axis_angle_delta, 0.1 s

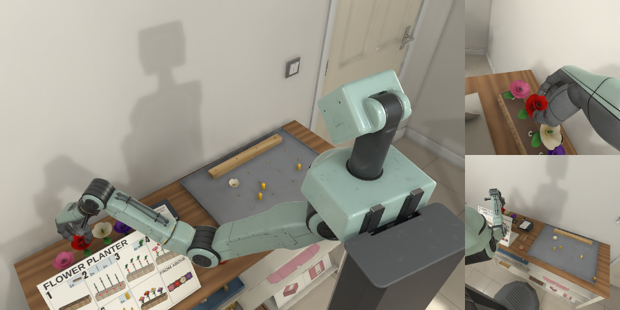R 526 603 205, 1 1 -100, 67 74 1, 36, tips 19 28 149, 31 83 150, 8 83 149, -13 49 79. Base. Camera -337 438 1215, 68 -30 -67, -41 -91 -1

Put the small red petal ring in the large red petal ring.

position: 0.1 0.1 -0.2; gripper: 3.5; thumb: 0.0 0.0 0.0; index: 0.0 -0.1 0.0; middle: 0.0 0.0 0.0; ring: 0.0 0.0 0.0
base: 0.0 0.0 0.0
